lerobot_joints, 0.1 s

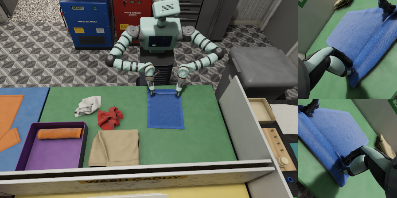R joints 80 51 -69 117 78 -96 108, 503 -83 824, -12 1 -99, 99 11 -12, 15, tips 13 25 104, 18 53 105, 3 52 105. L joints 91 60 -84 116 76 -75 96, 517 117 822, -12 1 -99, -97 20 12, 14, tips 13 -26 105, 18 -52 106, 3 -53 105. Torso joints 163. Base. Camera 1370 -212 1953, -58 7 -81, 6 100 5
{"right_j1.pos": 79.5, "right_j2.pos": 51.4, "right_j3.pos": -68.9, "right_j4.pos": 117.2, "right_j5.pos": 78.3, "right_j6.pos": -96.1, "right_j7.pos": 107.8, "right_grip.pos": 18, "right_thumb_x.pos": 12.6, "right_thumb_y.pos": 25.3, "right_thumb_z.pos": 104.4, "right_index_x.pos": 17.7, "right_index_y.pos": 52.9, "right_index_z.pos": 105.3, "right_middle_x.pos": 3.2, "right_middle_y.pos": 52.4, "right_middle_z.pos": 105.2, "left_j1.pos": 90.6, "left_j2.pos": 60.2, "left_j3.pos": -84.1, "left_j4.pos": 116.3, "left_j5.pos": 76.2, "left_j6.pos": -75.2, "left_j7.pos": 96.4, "left_grip.pos": 17, "left_thumb_x.pos": 12.5, "left_thumb_y.pos": -26.2, "left_thumb_z.pos": 104.5, "left_index_x.pos": 17.9, "left_index_y.pos": -52.3, "left_index_z.pos": 105.7, "left_middle_x.pos": 3.3, "left_middle_y.pos": -53.0, "left_middle_z.pos": 105.4, "t1.pos": 163.3, "forward.pos": 0.0, "left.pos": 0.0, "turn_left.pos": 0.0}

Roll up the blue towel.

{"right_j1.pos": 78.3, "right_j2.pos": 51.4, "right_j3.pos": -69.7, "right_j4.pos": 119.9, "right_j5.pos": 71.3, "right_j6.pos": -97.2, "right_j7.pos": 110.9, "right_grip.pos": 22, "right_thumb_x.pos": 12.6, "right_thumb_y.pos": 23.6, "right_thumb_z.pos": 104.4, "right_index_x.pos": 17.7, "right_index_y.pos": 55.0, "right_index_z.pos": 105.3, "right_middle_x.pos": 3.2, "right_middle_y.pos": 55.4, "right_middle_z.pos": 105.2, "left_j1.pos": 89.8, "left_j2.pos": 60.8, "left_j3.pos": -85.0, "left_j4.pos": 119.6, "left_j5.pos": 68.1, "left_j6.pos": -75.9, "left_j7.pos": 101.6, "left_grip.pos": 22, "left_thumb_x.pos": 12.5, "left_thumb_y.pos": -23.4, "left_thumb_z.pos": 104.5, "left_index_x.pos": 17.9, "left_index_y.pos": -55.3, "left_index_z.pos": 105.7, "left_middle_x.pos": 3.3, "left_middle_y.pos": -55.1, "left_middle_z.pos": 105.3, "t1.pos": 163.4, "forward.pos": 0.0, "left.pos": 0.1, "turn_left.pos": 0.0}
